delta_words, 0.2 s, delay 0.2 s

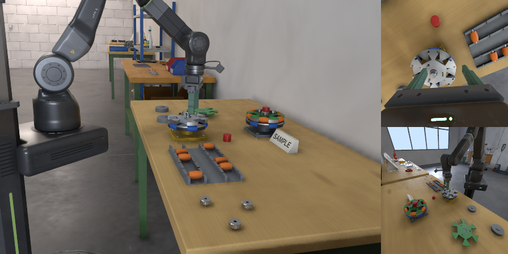R 20 270 1209, 0 100 0, -17 0 -99, 88. Base. Camera 388, 1 27 96, 100 -3 0

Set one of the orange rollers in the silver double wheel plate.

R right 38 down 23 near 88 ccw 15 close 54 B500500500
